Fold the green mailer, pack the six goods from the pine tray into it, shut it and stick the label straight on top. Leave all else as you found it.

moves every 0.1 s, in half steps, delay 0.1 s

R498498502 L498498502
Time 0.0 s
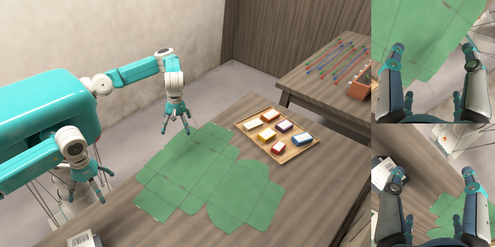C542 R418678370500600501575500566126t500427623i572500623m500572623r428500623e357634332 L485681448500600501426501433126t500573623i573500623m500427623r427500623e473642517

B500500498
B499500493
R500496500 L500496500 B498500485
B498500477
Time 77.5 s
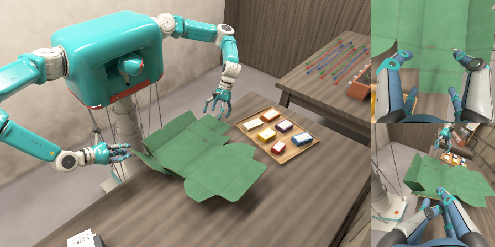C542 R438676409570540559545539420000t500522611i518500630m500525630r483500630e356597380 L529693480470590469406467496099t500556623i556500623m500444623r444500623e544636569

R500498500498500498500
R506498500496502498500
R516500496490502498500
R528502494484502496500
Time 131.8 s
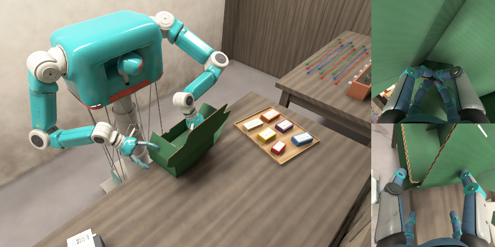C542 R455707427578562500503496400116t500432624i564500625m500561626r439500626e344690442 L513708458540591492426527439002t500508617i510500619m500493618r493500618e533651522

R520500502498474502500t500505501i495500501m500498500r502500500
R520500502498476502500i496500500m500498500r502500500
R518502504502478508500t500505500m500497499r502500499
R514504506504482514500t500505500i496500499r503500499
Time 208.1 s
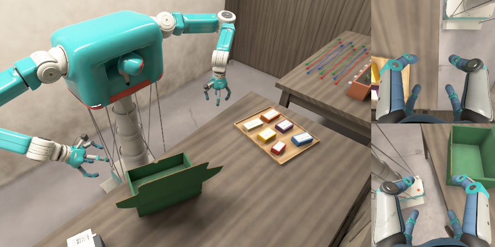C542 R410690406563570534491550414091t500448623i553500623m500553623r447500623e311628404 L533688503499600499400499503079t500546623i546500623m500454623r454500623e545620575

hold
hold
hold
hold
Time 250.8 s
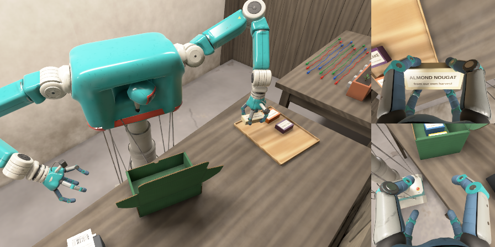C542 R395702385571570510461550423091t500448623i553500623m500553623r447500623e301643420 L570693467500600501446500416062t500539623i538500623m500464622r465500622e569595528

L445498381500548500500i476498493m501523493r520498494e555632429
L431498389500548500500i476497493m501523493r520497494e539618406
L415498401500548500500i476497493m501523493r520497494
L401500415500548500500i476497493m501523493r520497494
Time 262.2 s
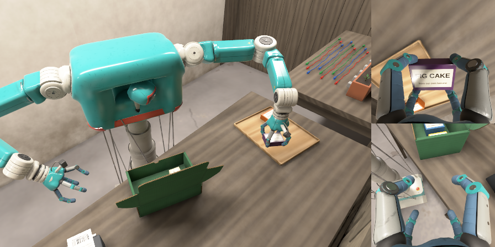C542 R395702385571570510461550423091t500448623i553500623m500553623r447500623e301643420 L583693434500600500431500428078t500549623i546500623m500457623r459500623e581626508

L383496455500538500500i475499495m502523495r521499495
L370498472500538502500i475499495m502523495r521499495
L368498482500536502500i475499495m502523495r521499495
L366500486500536500500i475499495m503523495r521499495
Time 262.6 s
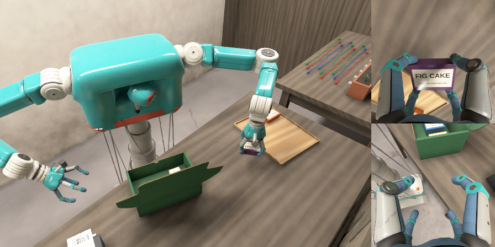C542 R395702385571570510461550423091t500448623i553500623m500553623r447500623e300644420 L557693424500600500413500451078t500549623i546500623m500457623r459500623e581634495

L368500484500538500500i475499495m503523494r521499495
L368498478502538502500i475499495m503523494r521499495
L370498468502536502500i475499495m503523495r521499495
L374498459500536500500i475499495m503523495r521499495
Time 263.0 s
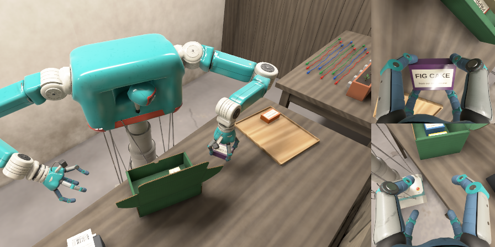C542 R395702385571570510461550423091t500448623i553500623m500553623r447500623e300644420 L528693420500600500403500477078t500549623i546500623m500457623r459500623e577642478

L377498451500536500500i475499495m503523495r521499495
L379498445500536502500i475498495m503523494r521499495
L381498443500536502500i475498495m503523494r521498495
L379496445498536500500i475498495m503523495r521498495
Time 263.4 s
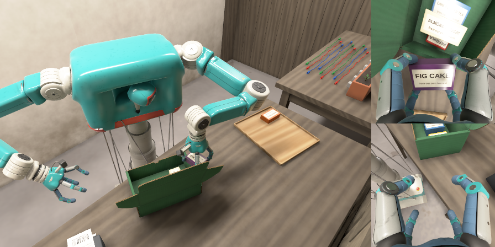C542 R395702385571570510461550423091t500448623i553500623m500553623r447500623e300644420 L505693411500600500400500501078t500549623i546500623m500457623r459500623e563648453

L379496445498536500500i475498495m503523495r521498495
L385500445498536502500i475498495m503523495r521498495
L407522455500530502500i475498495m503523494r521498495
L432544469500520500500i475498495m504523494r521498495
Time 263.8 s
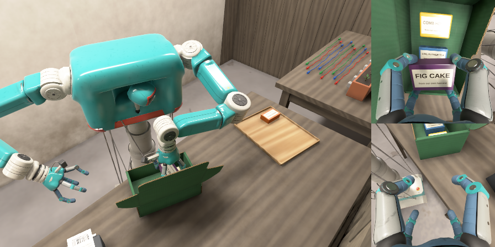C542 R395702385571570510461550423091t500448623i553500623m500553623r447500623e300644420 L475694397500600500405500531078t500549623i546500623m500457623r459500623e542647434

L466562486498510500500i475498495m504523494r521498495
L492570498i475498495m504523494r521498495
L514558506i475498495m504523494r521498495
L526536512i475498495m504523494r521498495
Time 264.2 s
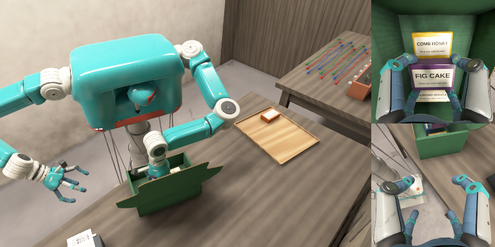C542 R395702385571570510461550423091t500448623i553500623m500553623r447500623e300644420 L469706394500600500407500538078t500549623i546500623m500457623r459500623e533652431

L530518514i475498495m504523495r521498495
L530508514t500491500i481499497m503518497r516499497
L522506512t500497500i493499500m501506500r505499500
Lt500501500i501500500m500499500r499500500
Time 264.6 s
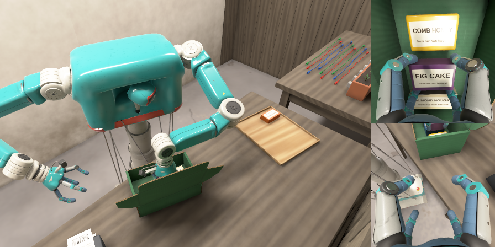C542 R395702385571570510461550423091t500448623i553500623m500553623r447500623e300644420 L475711397499600499407500538078t500549623i546500623m500457623r459500623e538655434

Lt500502500i502500500m500498500r498500500
Lt500503500i503500500m500497500r497500500
Lt500504500i503500500m500496500r496500500
Lt500505500i504500500m500491500r488500500
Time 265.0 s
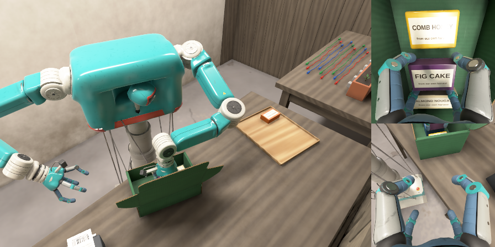C542 R395702385571570510461550423091t500448623i553500623m500553623r447500623e300644420 L475711397500600500407500538084t500552623i550500623m500455623r457500623e539655435

L502502502i504500500m500490500r487500500
Lt500500499m500491500r488500500
Lt500497500i501500500m500498500r497500500
Lm500501500r501500500
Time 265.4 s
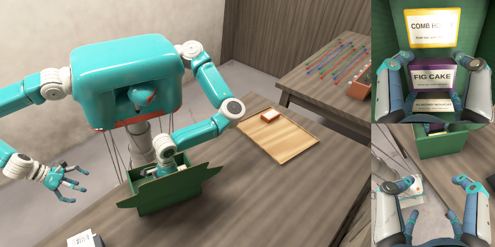C542 R395702385571570510461550423091t500448623i553500623m500553623r447500623e300644420 L476712397500600500407500537097t500556623i553500623m500446623r446500623e539655435

Lt500498500i499500500
Lr502500500
hold
Lt500499500
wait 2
L500460500
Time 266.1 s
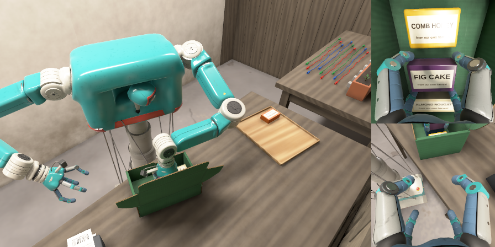C542 R395702385571570510461550423091t500448623i553500623m500553623r447500623e300644420 L476712397500600500407500537093t500553623i553500623m500447623r447500623e539655435

L504426504t500499500
L522416518
L544426535500496500500t500502500i502500500m500499500r498500500
L575450545502484500500
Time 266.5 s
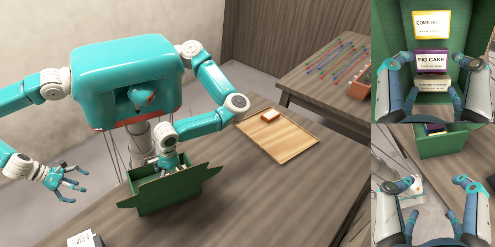C542 R395702385571570510461550423091t500448623i553500623m500553623r447500623e300644420 L479698400500600499407500537092t500552623i553500623m500447623r447500623e542649435

L601474551502472500500t500504500i504500500m500497500r496500500
L613488555500466500500m500497500
L615494555500462500500t500504500i504500500m500496500r497500500e583498597
L615496553502462500500t500503500i503500500m500496500r497500500
